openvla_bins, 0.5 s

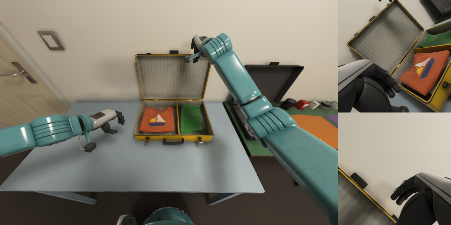R 124 -291 557, -4 6 100, -4 -100 6, 56, tips 15 11 124, 21 82 125, 4 82 125. L -225 62 499, 10 50 86, -39 82 -43, 28, tips 15 -25 124, 21 -68 125, 4 -69 125. Base. Head 1 46. Camera 579, 0 -70 -72

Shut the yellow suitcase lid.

97 114 140 130 130 129 149 128 128 128 128 128 128 128 128 128 128 128 128 128 128 128 75 128 128 128 128 128 128 128 128 128 128 128 128 128 128
